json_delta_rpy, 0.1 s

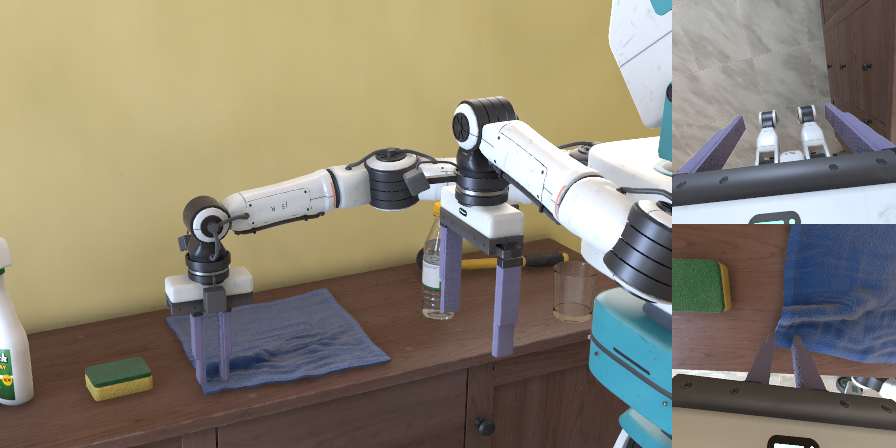R 610 -428 32, 0 0 -100, -100 2 0, 26. L 373 -13 257, 0 0 -100, 0 -100 0, 128. Camera 990 1088 835, -34 -88 -34, -93 36 0

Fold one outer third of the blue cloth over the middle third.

{"right": {"position": {"x": -0.8, "y": -0.6, "z": -4.9}}}
